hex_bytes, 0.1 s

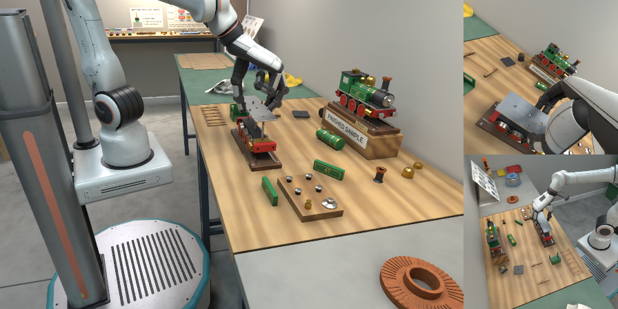R 70 273 779, -1 100 1, 97 1 23, 54, tips 22 28 177, 33 103 178, 9 103 178, -14 60 79, -31 59 72. Base. Camera 1260, 0 48 88, 100 -1 0

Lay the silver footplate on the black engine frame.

7FD801856800800800B63800800800800800800800800800800800800800800800800800800
